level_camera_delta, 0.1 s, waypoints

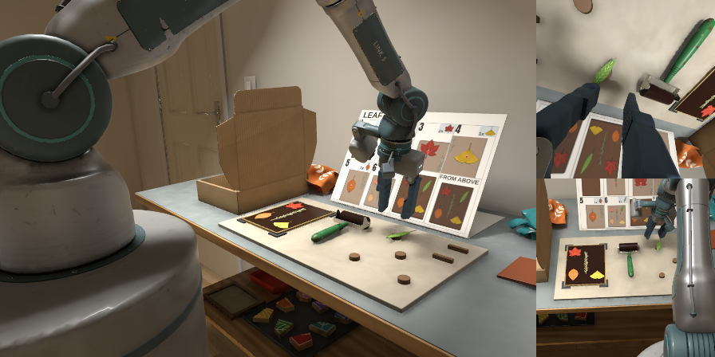R 255 298 861, -3 96 28, -75 -21 63, 41. Base. Camera 1176, -1 25 97, 100 6 0

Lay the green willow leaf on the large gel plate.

R531502485503538498500 B500501500
